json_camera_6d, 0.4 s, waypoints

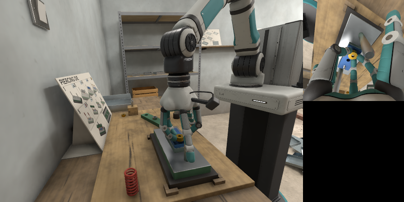R 83 102 408, 7 96 26, -96 -1 28, 20, tips 0 -19 146, 104 -34 137, 10 14 145, -10 15 145, -105 -34 136. Base. Camera 1112, -6 -96 -26
{"arm": {"position": [0.083, 0.102, 0.408], "rotation": [-0.273, 0.270, -0.923, -0.960, -0.011, 0.280], "gripper": 0.020, "thumb": [0.000, -0.019, 0.146], "index": [0.104, -0.034, 0.137], "middle": [0.010, 0.014, 0.145], "ring": [-0.010, 0.015, 0.145], "little": [-0.105, -0.034, 0.136]}, "base": [0.000, 0.000, 0.000]}

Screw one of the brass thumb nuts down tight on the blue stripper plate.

{"arm": {"position": [0.083, 0.101, 0.408], "rotation": [-0.807, 0.202, -0.555, -0.588, -0.175, 0.790], "gripper": 0.005, "thumb": [0.000, -0.015, 0.145], "index": [0.102, -0.033, 0.139], "middle": [0.009, 0.012, 0.144], "ring": [-0.009, 0.014, 0.144], "little": [-0.102, -0.033, 0.138]}, "base": [0.000, 0.000, 0.000]}
